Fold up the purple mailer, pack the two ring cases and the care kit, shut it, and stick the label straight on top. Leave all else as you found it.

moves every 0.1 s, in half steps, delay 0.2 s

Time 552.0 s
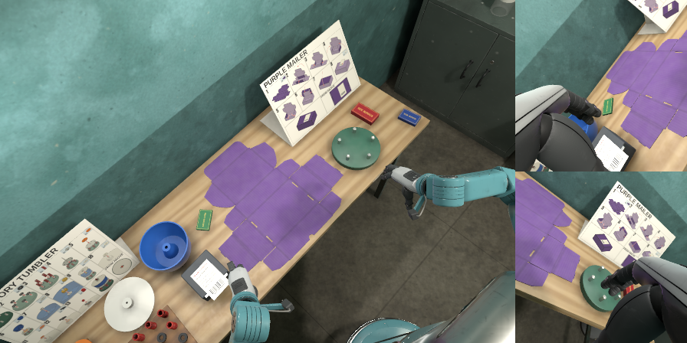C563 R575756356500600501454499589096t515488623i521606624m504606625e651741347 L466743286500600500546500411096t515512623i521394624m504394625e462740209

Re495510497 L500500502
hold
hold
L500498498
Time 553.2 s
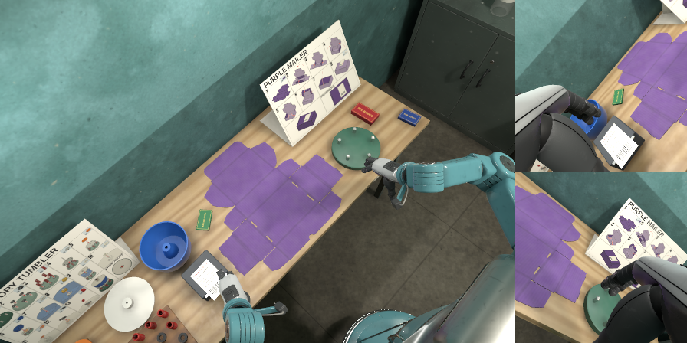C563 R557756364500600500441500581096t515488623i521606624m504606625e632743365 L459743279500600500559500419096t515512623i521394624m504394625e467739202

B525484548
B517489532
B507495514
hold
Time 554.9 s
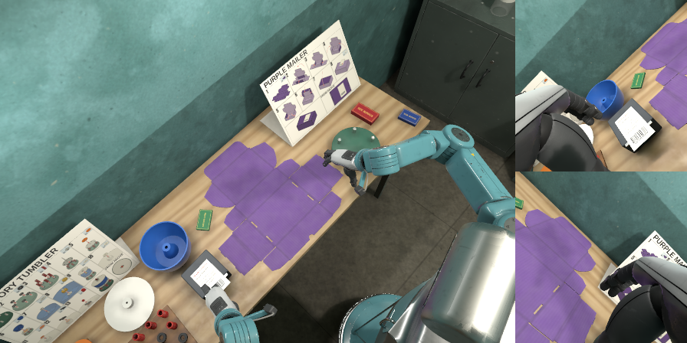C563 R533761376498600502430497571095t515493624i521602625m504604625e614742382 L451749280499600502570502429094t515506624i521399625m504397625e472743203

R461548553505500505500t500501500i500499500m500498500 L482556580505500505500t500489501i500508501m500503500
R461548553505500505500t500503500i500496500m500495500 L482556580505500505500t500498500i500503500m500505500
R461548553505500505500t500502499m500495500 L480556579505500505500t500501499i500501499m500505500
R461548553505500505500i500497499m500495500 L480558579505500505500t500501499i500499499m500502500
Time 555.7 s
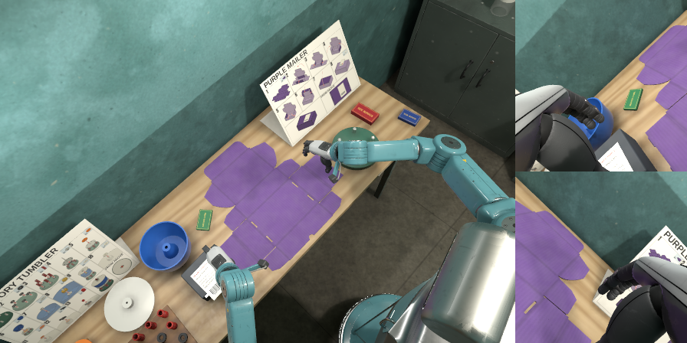C563 R517782399492599509430488571078t515501624i521592626m504595625e610751379 L443773314493599507570510429069t515492625i521410626m504407625e473757227

R461548553505500507500t500504500i500495500m500495500e472508487 L480558579507500506500t500501499i500501500m500502500
R461546553506500508500t500505500i500495500m500495500e469510485 L480556579505500505500t500498500i500503500
R464546549i500495500m500495500 L480554579505500505500t500487500i500509500m500506500
R465544545505500505500t500504500i500496500m500495500 L480556579505500505500t500496500i500504500m500505500
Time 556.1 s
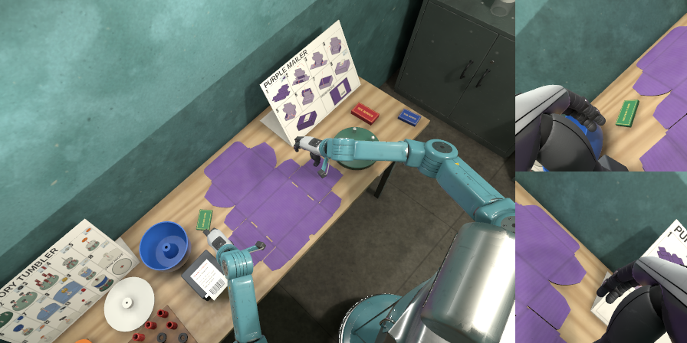C563 R510790409489599511431484570067t515506624i521587625m504589625e604753376 L440783329490599510569514429069t515494625i521411626m504409625e476761240

R471534538505500505500t500502500i500499500m500499500 L481554576505500505500t500498500i500502500m500505500
R480524526t500511500i500493500m500497500 L482548568505500505500t500498500i500503500m500502500
R489512514t500501500i500499500 L486538554505500505500t500490499i500508500m500503500
Rt500506500i500495500m500496500 L489528539t500500499i500501500m500501500
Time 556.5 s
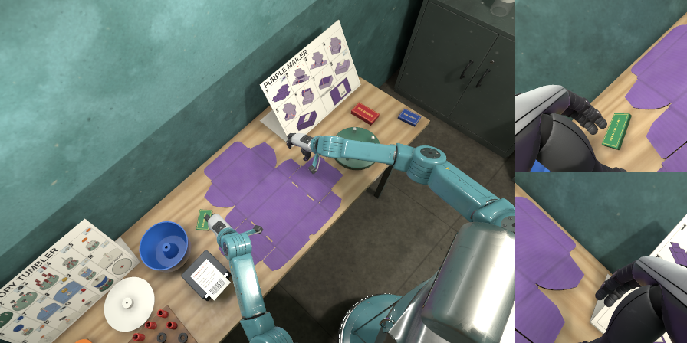C563 R503799418486598514431480570056t515512624i521582625m504585625e596754373 L435796347487598513569518430058t515488625i521417626m504415625e482762255

Rt500496500i500503500m500499500 L493514521t500504500m500502500
L498504508
Ri500503500
L500500500502500500500
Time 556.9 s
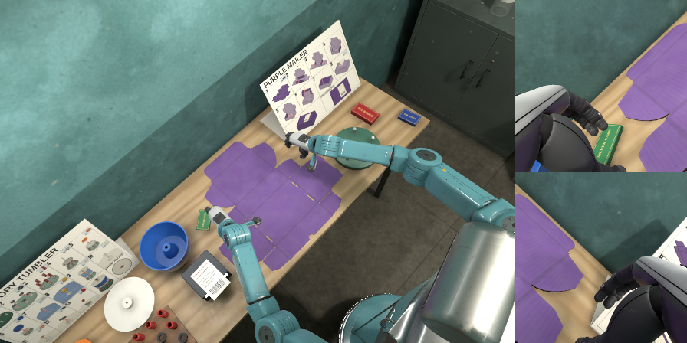C563 R502799419486598514431480570054t515513625i521581626m504582625e595754372 L434799352486598514568520430055t515488624i521419626m504417625e484761260

hold
hold
R500514502 L500514498t500498500i500501500m500501500
R497528503 L500530498502500502500t500490499i500506499m500503499
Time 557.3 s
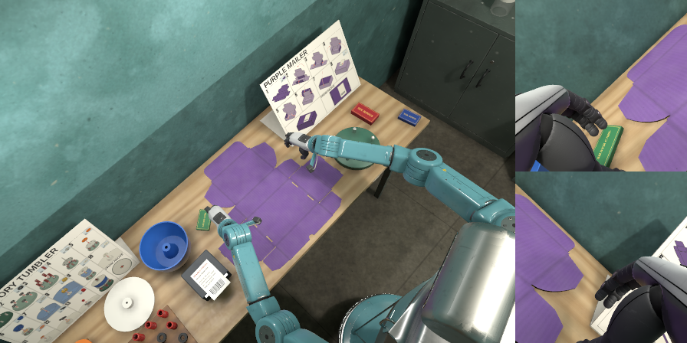C563 R502799419486598514431480570056t515512624i521582626m504582625e595754372 L434799352485598515568521430056t515489625i521418626m504417625e484762260

R497540503 L500540498503500503500t500495500i500504500m500505500
R497540503 L500542498t500495500i500504500m500503500
R497540503 L500540498502500502500t501486498i500510499m500506500
R499534506 L500534498502500502500t500499500i500502500m500504500
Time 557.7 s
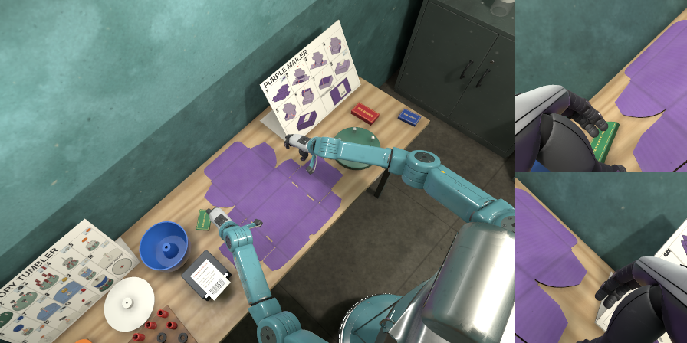C563 R502806420486598514431480570056t515512624i521582626m504582625e593757370 L434805352484597516568523430046t515483624i521423625m504421625e486765259

R499520504 L500522500t500493499i500505500m500504500
R500506502 L500508500t499506501i500497501m500501501
hold
Li500497500m500499500
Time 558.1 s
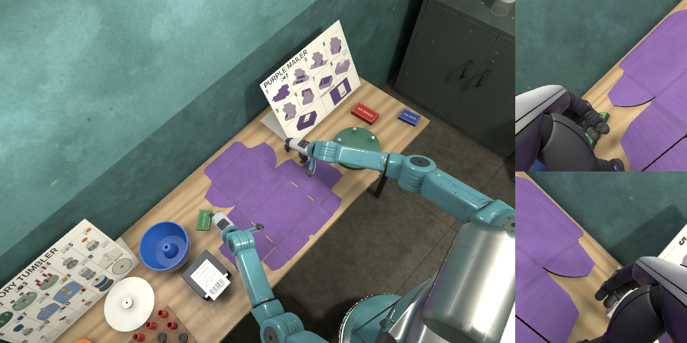C563 R501811421486598514431480570056t515511624i521582626m504582625e592758368 L434811352483597517568524430034t515476624i521428625m504426625e487767259

hold
hold
R500502500 L500502500
R500504500 L500504500
R500506498 L500506500
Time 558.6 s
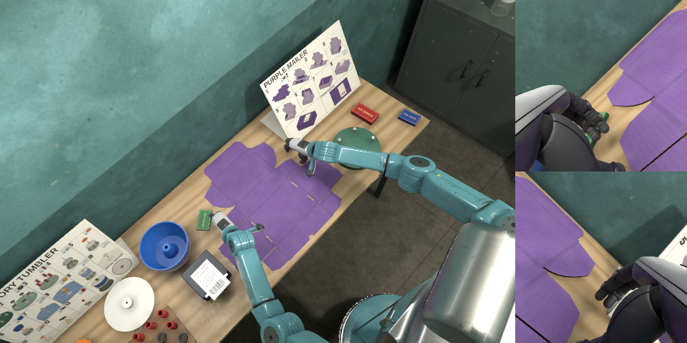C563 R501811420486598514431480570056t515511624i521582626m504582625e592758368 L434811352483597517568524430041t515481625i521425625m504425625e487767259

L500504500
R500504500 L500504500
R505504495 L506504493
R516506483 L516506483
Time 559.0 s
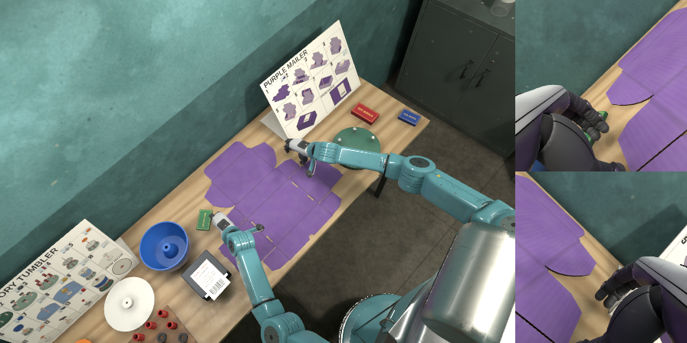C563 R501812420486598514431480570056t515511624i521582626m504582625e591758368 L434812352483597517568524430041t515481625i521425625m504425625e487767260

R529506470 L528506469
R540504458 L538506458
R544504451t499497500 L542506450t500504500
R547504449t499496500 L545506447
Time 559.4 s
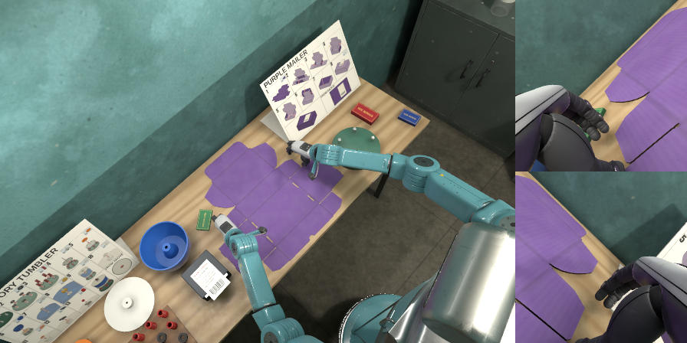C563 R505812416486598515431479570053t516514624i521582626m504582625e600762371 L438812347483597517568524430038t515478624i521425625m504425625e487772251

R548504450500500500500 L547506447t500505500
R548504450t499495500 L547506447t500506501
R547504449 L547506447
R545504449 L547506447t500506501
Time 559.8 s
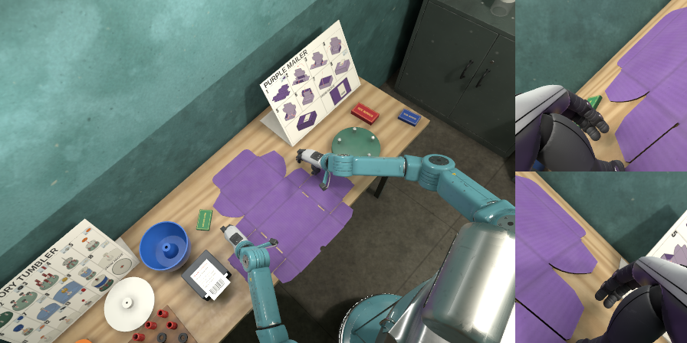C563 R516812404485598515431479570054t515513624i521582626m504582625e613767373 L448813335483597518568525430039t515479624i521425625m504425625e487778238

R541504454t500496500 L542508452t500506501
R536504461 L534508461t500506500
R524504475 L523508472t499507500
R511504488 L511508486
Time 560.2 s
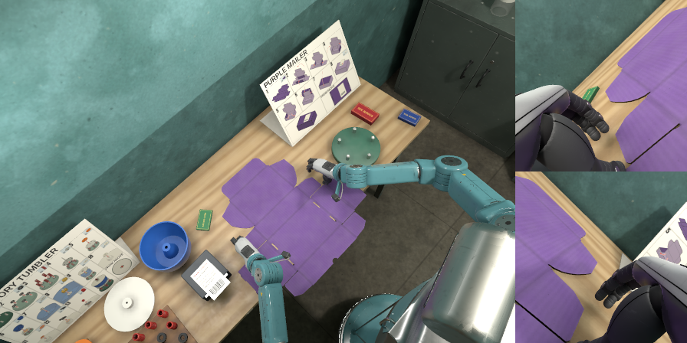C563 R523812395485598515431479570056t515511624i521582626m504582625e622769373 L456812327483597518568525430039t516479624i521425625m504425625e488781228

L503506495500498500500
R502504500t501497500 Lt499507501
Lt499507501
R502500500 Lt499509501i500498500m500498500
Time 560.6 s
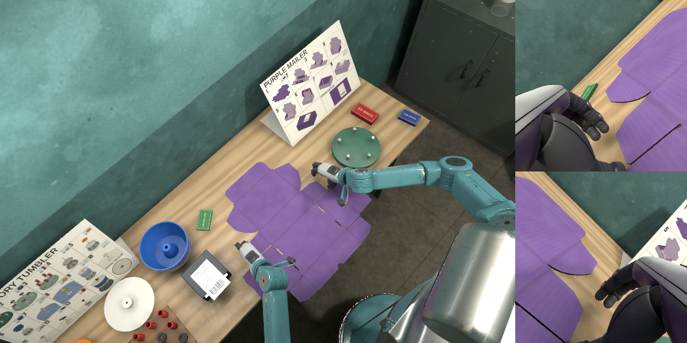C563 R525812393485598515431479570056t515511624i521582626m504582625e623769372 L458812324483597518568525431041t515481624i521425625m504425625e489781226

R499484504 L498498502498500500500t499510501
R494464509500502500500t500497500 L495490505497500497500t499511500i500497500m500497500
R490452518491506504500t500501500 L490478508497502497500t499510500i500497500m500497500
R488452526482512508500i500501500m500501500 L489466512t500503500i500496500m500497500
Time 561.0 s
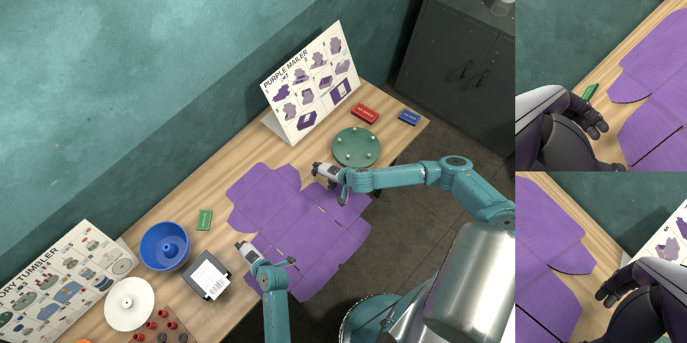C563 R526810394486598515431479570058t515509624i521582626m504582625e623768373 L458812324483597517568524431048t515486625i521424625m504423625e488781227

R490464533466520513500 L491464512497500497500t501498500i500496500m500496500
R490476535451526517500i500501500m500501500 L501468513497504497500t501496500m500498500
R491486539444530520500i500501500m500501500e492488506 L530476513501518496500i500499500
R491488539444530522500t500499500i500501500m500501500 L558482513505534495500t500497500i500501500m500501500
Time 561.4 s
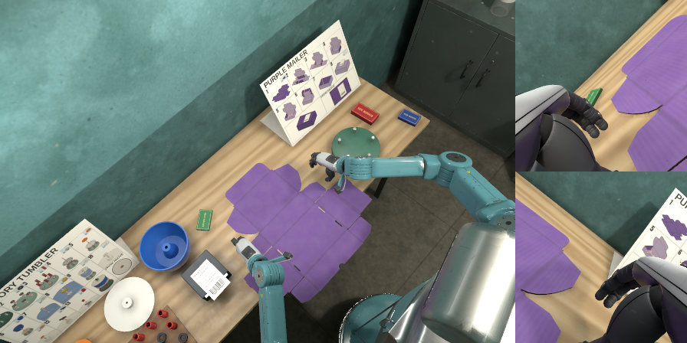C563 R523801399478597494443492582058t515510624i521583626m504583625e621765375 L456805327486598515568521429056t515490625i521419625m504419625e486778231

R491490539444530522500i500501500m500501500 L581488512507544495500t500497500i500502500
R491492539444530522500i500501500m500501500 L591492513507546495500t500492499i500506499m500503499
R491494539444530522500i500501500m500501500 L597496514508548494500t500499500i500501500m500501500
R492494537444530522500t500499500i500502500m500502500 L595494514508548494500t500494500i500504500m500503500e494492488
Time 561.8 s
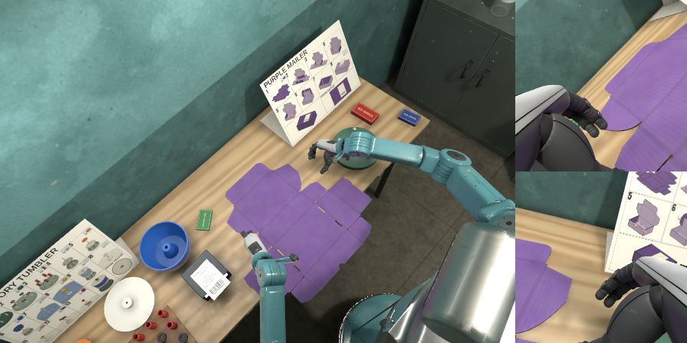C563 R520798406458583463461521590060t515509624i521584626m504584625e618764375 L472802330494597522546522414050t515486624i521421625m504420625e485777227

R490494535444530522500 L595494514508548494500t500501500i500499500m500501500
R490494535444532520500t500499500 L595494514508548494500m499500500
R492496533446530520500t500499500 L591496513508546494500t500502500i500499500m499500500
R491496531450528519500t500499500 L583496513508542494500t500499500
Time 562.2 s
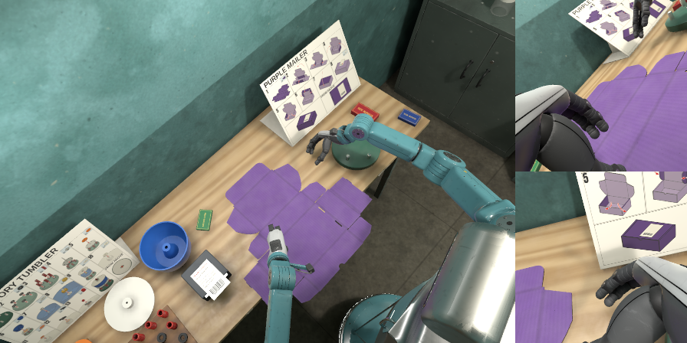C563 R517796413437555445475552581062t515509624i521586626m504586625e612763374 L493801333506596527515526405047t515484624i521422625m504422625e484776226

R493498523460522515500 L567496511506534493500t500499500m500501500
R494498517471516510500 L547496509505524495500
R498498510485508505500 L526498504502512498500
hold
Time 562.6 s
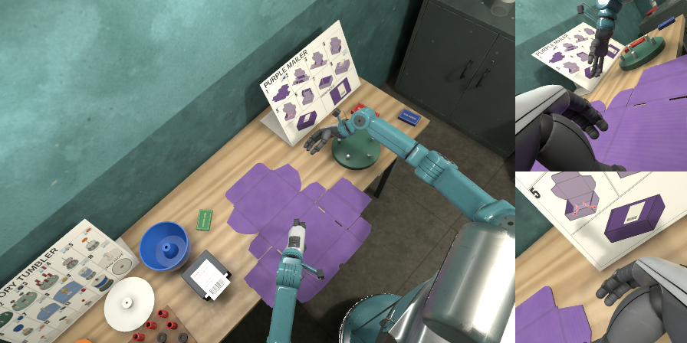C563 R515794418424531443479571567063t515508624i521586626m504586625e606762373 L506800335516595528494529405047t515484624i521422625m504422625e484776229

R500500500500502500500
hold
hold
hold
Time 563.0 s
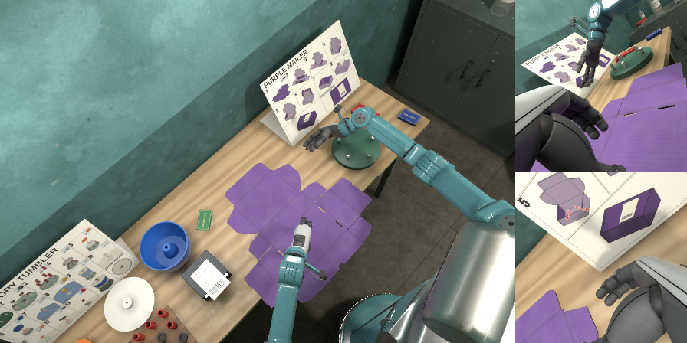C563 R515794419421527445480574565063t515508624i521586626m504586625e606762373 L509800335517594528491530405046t515484624i521422625m504422625e484776229

B495501500
B483503500
B469506499
B460507499
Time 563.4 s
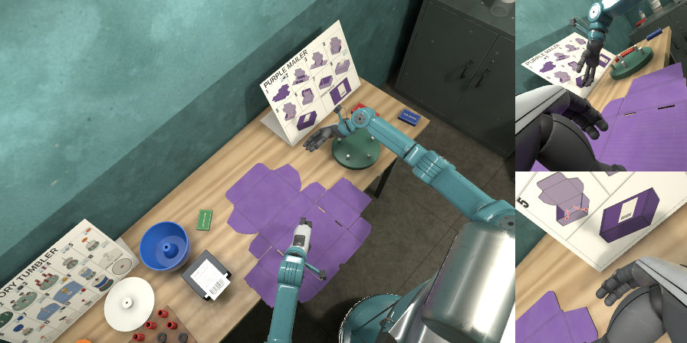C563 R516794418422528444480574565063t515508624i521586626m504586625e608762371 L509800334517594528491530405046t515484624i521422625m504422625e486776227

B462506500
B474504500
hold
L497504503
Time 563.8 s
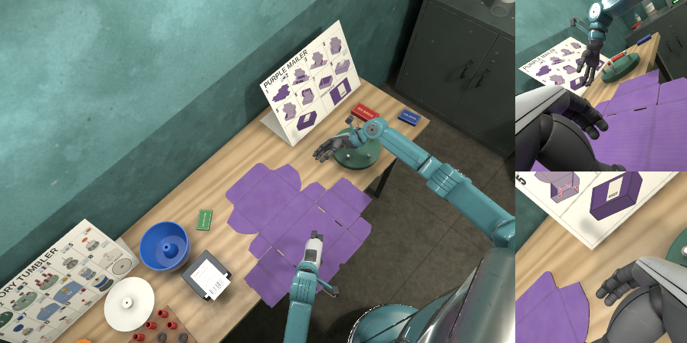C563 R526793404421528445480573565063t515508624i521586626m504586625e617762358 L519799321517594529491530405046t515484624i521422625m504422625e495776214

hold
hold
hold
hold
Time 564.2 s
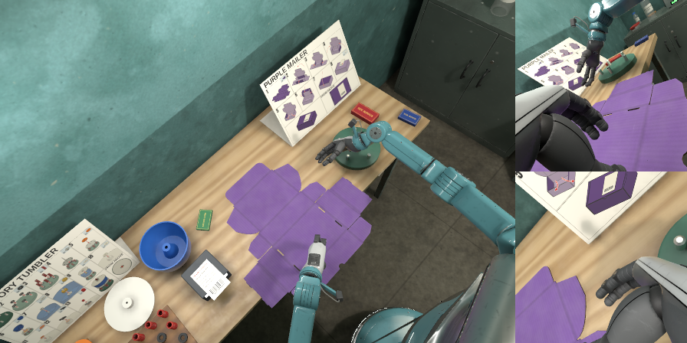C563 R526794404421528445480573565063t515508624i521586626m504586625e617762359 L519800321517594528491530405046t515484624i521422625m504422625e495776215

hold
hold
R495510495500502502500 L504516499
R490524491499504504500 L507534497
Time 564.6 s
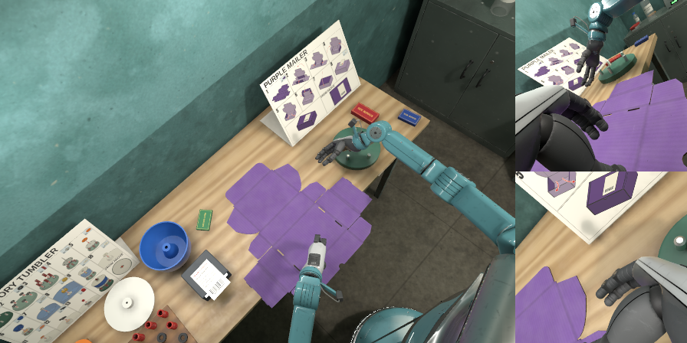C563 R526794404421528445480573565063t515508624i521586626m504586625e617762358 L519800320517594528491530405046t515484624i521422625m504422625e495776215

R485538486499504506500 L509548496
R483542486498506508500 L509550498502498500500
R485540486499506506500 L507542497
R486530489499504504500 L502530498
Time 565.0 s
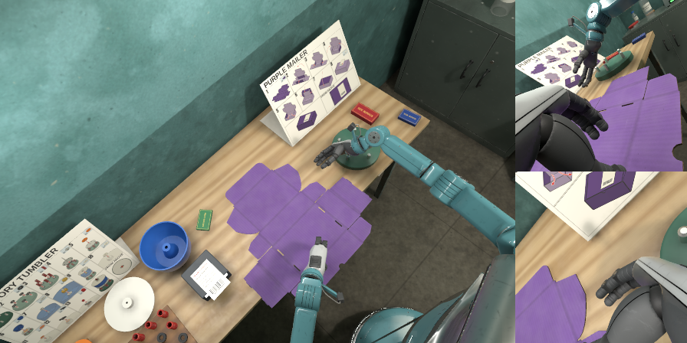C563 R523799402419525446479573565063t515508624i521586626m504586625e616766356 L520807320517594528491530405046t515484624i521422625m504422625e497779213

R493518494500502502500 L500522500
L500522500
L502514500
R498500498 Lt500501500
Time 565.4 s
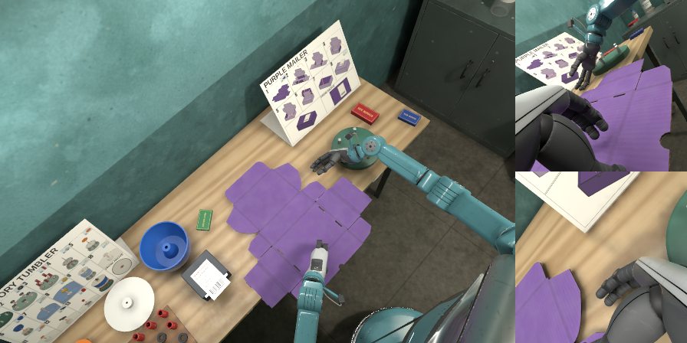C563 R521805400417522448479573565063t515508624i521586626m504586625e614768354 L521814320516594529491531405046t515483624i521422625m504422625e499781212

R487500487
R473500473
R458498458
R448500449
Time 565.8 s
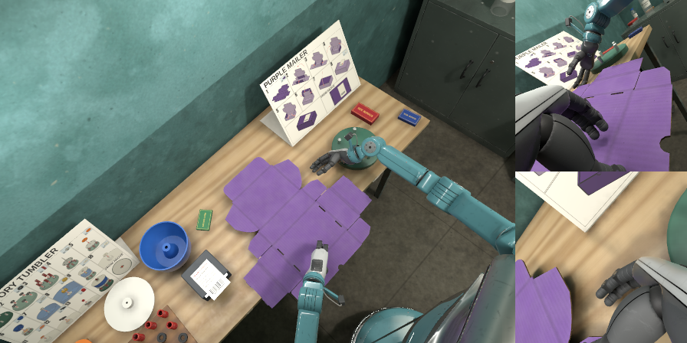C563 R519805398417522448479573565063t515508624i521586626m504586625e614769353 L521814320516594529491531405046t515483624i521422625m504422625e499781212

R441500443
R443500444500500502500
R453500452
R465500465 L498498502500502500500
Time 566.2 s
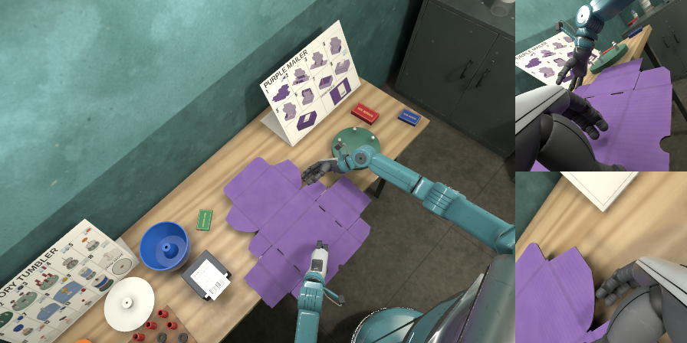C563 R508805388417522448479573565063t515508624i521586626m504586625e609771349 L521814320516594529491531405046t515484624i521422625m504422625e499781212

R482500481 L493484505495512503500
L484466509490522508500
R500500500 L474450517485536513500
L464450523480546516500
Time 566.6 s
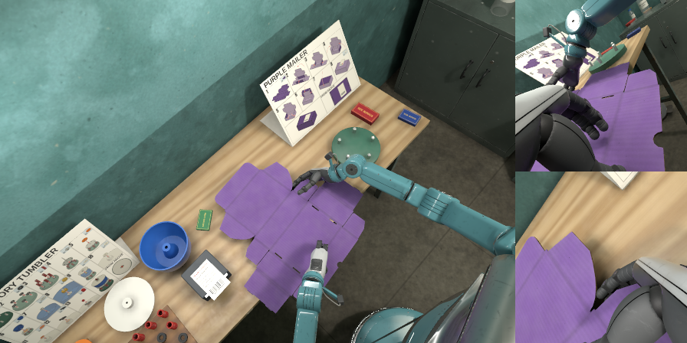C563 R502805381417521448478573565063t515508624i521586625m504586625e607772347 L519811320516596524483527405047t515484624i521422625m504422625e496777215

L452470530479550518500
L445498535483548519500
L445520535488544518500
L447528533490538516500
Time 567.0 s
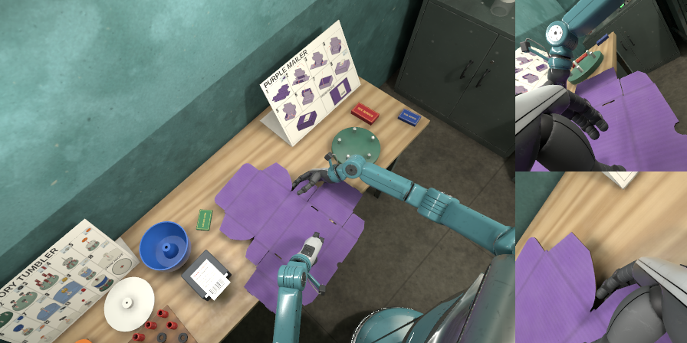C563 R502805382417521448478573565063t515508624i521586625m504586625e607772347 L510806326509599507449510414047t515484624i521422625m504422625e491765232

L460528524493528513500
L474526515496516509500
L488528506
L496526501499502504500
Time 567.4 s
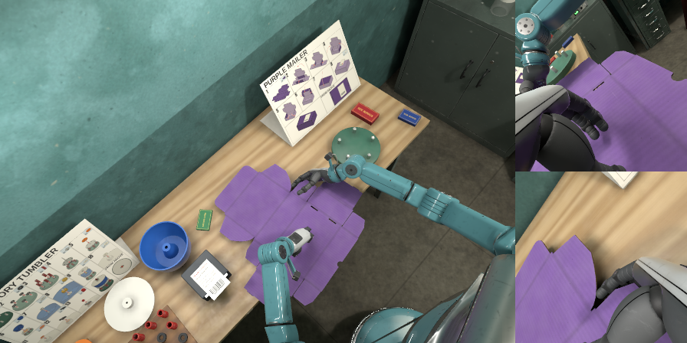C563 R502805382417521448478573565063t515508624i521586626m504586625e607772347 L501811330501600500432501427047t515484624i521422625m504422625e494761245

L498520500
hold
Ri501498500 Lt500499500
Ri501497500 Lm501498501
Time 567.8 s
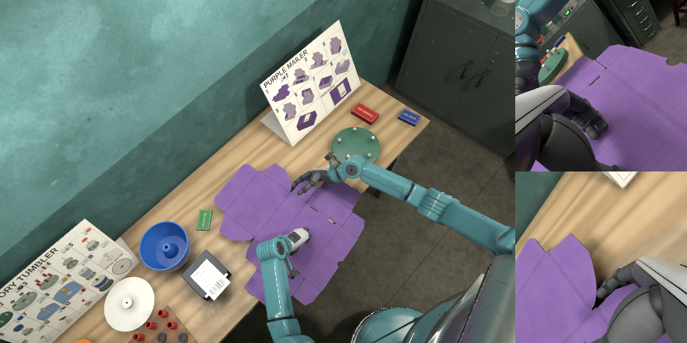C563 R502805381417521448478573565064t515508624i521588625m504587625e607772347 L501813331500600501431500428047t515484624i521422625m504424624e495761246

Lm501498502
R500498502500500500500
Ri500497500 L499518496m500498502
Rm500499500 L499522496
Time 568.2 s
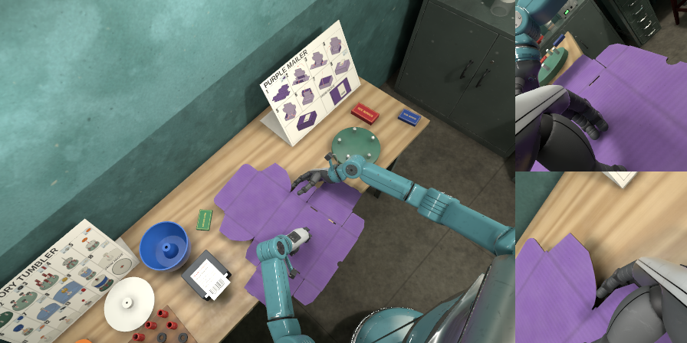C563 R502805381417521448478573565064t515508624i521587625m504587625e607772347 L501813331499600501431500428047t516484624i521422625m505424624e495762246

L499526496t499498500m499497502
Ri501496500
Lt498498500
Rm500498500 Lm499496502
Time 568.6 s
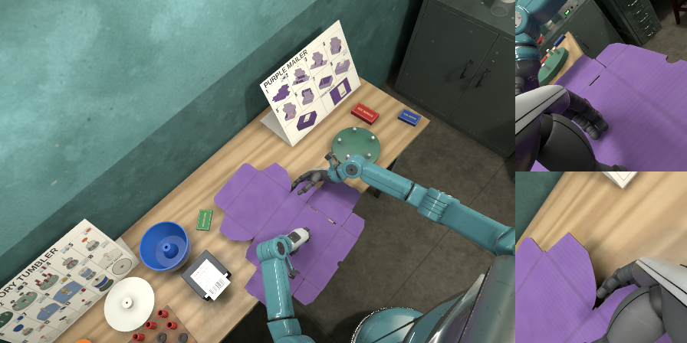C563 R502804381417521448478573565064t515508624i521587625m504587625e607772347 L501813331499600501431500428047t516485624i521422625m504424625e495762246

hold
Lt498497501m500495502
Rt500501500i500497500m500499500 Li500501501
R495500497503492505500t500504500 L497528495
R490498491509480512500t500511500i500493500m500496500
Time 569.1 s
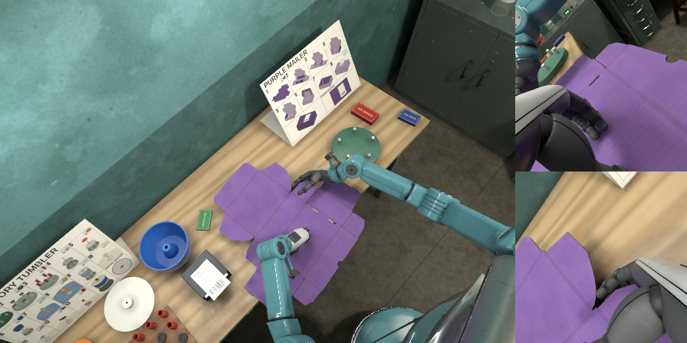C563 R502804381417521448478573565064t515508624i521587625m504587625e607772347 L501813331499600501431500427046t516484625i521422625m504424625e495762246

R487496487512472519500t501518498i500487499m500493499 Lm499495502
R485494484512470519500t502527495i500479498m500489498 L499530496m499494502
R483494484511470517500t502524495i500479498m500490498 Lt497497499i501500499
R486492480514468520500t499486502i501499501m500499501 L501530494m500493502
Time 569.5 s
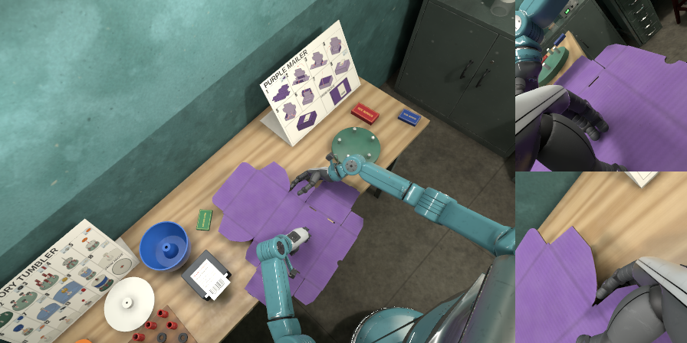C563 R501803380426517435458564565033t517531622i521579625m504580624e602769347 L501813331499600501432500427046t516485625i521423626m503425625e495761247

R495492468520466521500i501504501 L501528494t497496499m501492502
R497494469515476514500i501504500m501503501 Li500499500m501491502
R499500479505488505500i500498500m501498500 Lt496495499
Ri500495500 Lt495494499m501490502
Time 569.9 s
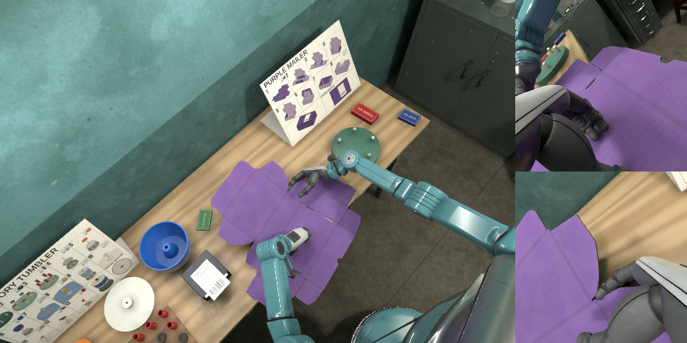C563 R502802377435518426442552563056t515515625i522586625m504585626e595760347 L500813331499600501432500427046t517486624i521424625m504425625e495762246

Ri500493500m500494500 Li500498501m501490503
Ri500492500m500493499 Lm501489503
Rt500498500i500493500m500494499
R498500481503490505500i499493500m500494499 Lt497495500
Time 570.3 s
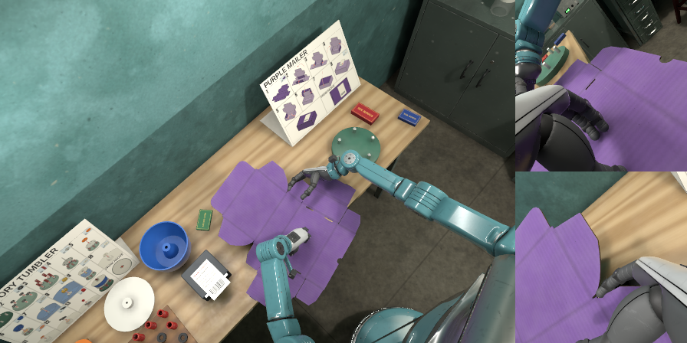C563 R502802377435518426442551563059t515512625i522586625m504585626e594760347 L500813331499600501432501427045t514483624i521424625m504424625e495762246

R502500474512484511500t500499500i499492500m500494499 L505524495498500498500t497496500i500497500
R507502469519478515500i499491500m501493499 L507524495m500489502
R510504465521474515500
R510502465521474515500i500490501m501492499 L503524497498502500500t498495500i500501500
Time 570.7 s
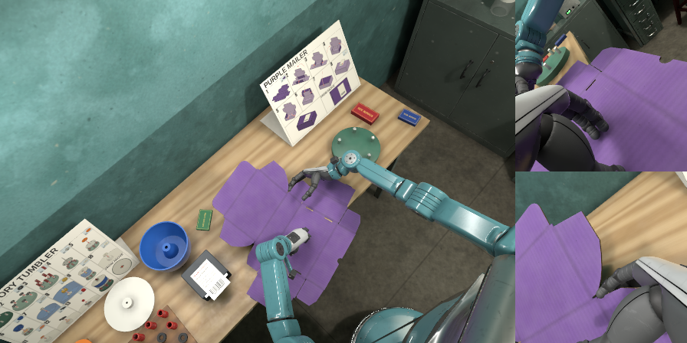C563 R503802375439520424435542563060t515511625i521586625m504586626e597763347 L501813331500600501432501427048t514484624i521422625m505421626e495762246

R508504463519474515500t500497500i500492501m501494499
R513510462529472519500 L502524498t498494500m499493502
R516514458539468527500i499493500m500494499
R517520455546468533500t500497500i499495500m500496499
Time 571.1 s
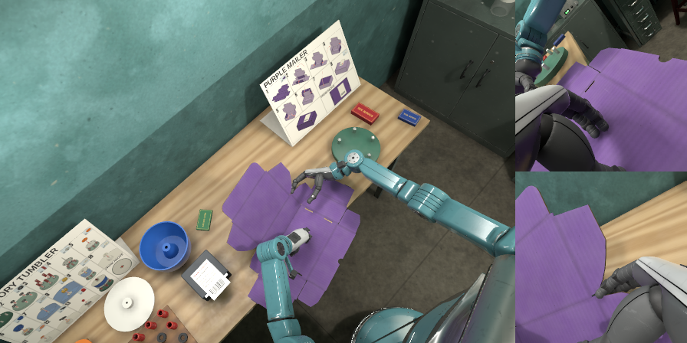C563 R506801373446528420422521559061t515509625i522585626m505586626e598764347 L501813331500600500431500427049t515486625i521423625m505421625e495762246

R513524454548468532500t500498500 Lt497492499m499494502
R511526453549472528500t500495500i499498501m500499499
R507528452550476526500t500498500i499494501m500497499 Lt497491499
R504528454548480523500t500495500i499498502m500501500 Lt497492499i499499500
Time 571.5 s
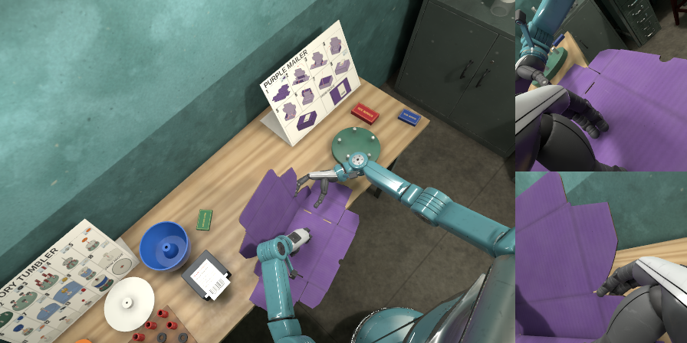C563 R510802369450543425414481547068t515506625i521590625m504588625e602770345 L501813331500600500431500427047t515485625i521424625m504422625e495762246

R502528455547480521500t500496500m501500500e516530483 Lm499493502
R499532461534484512500m501499500e507514489
R497536469518486502500i502488501m502497499e491500494 Li500498500
R494536472i502485502e484494496
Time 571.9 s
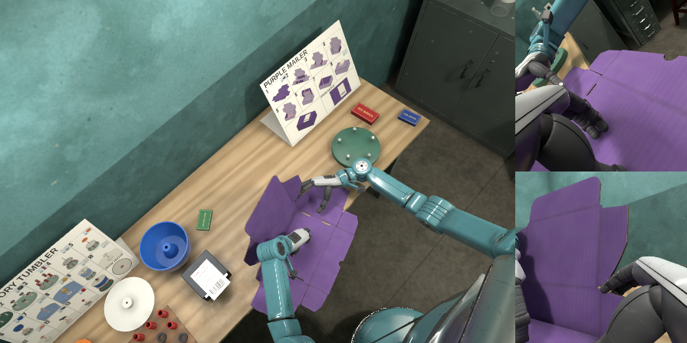C563 R511805366445555438418453532081t515501625i519601625m503594625e607777342 L501813331500600501431500428045t515483624i521423625m504422625e495762246

Ri502482502e486496497 Li500498501
Ri502479502m502494500
R496528472i502477502m502493501
Ri502476502 Li500498500m499493502
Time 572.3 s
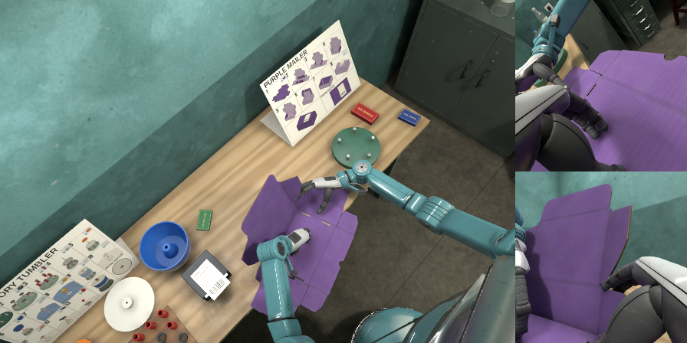C563 R511806366444555438418452531083t515501625i520602624m504596624e605777342 L501813331500600501431501428044t514482624i521423626m504422626e495762246

Ri502475502m502492501 Lt499496500
Ri501475502 Lt499497500
Ri500475501m502492500 Lt500497500
Ri500474501m501492500 Lt500498500i501499500m499494501
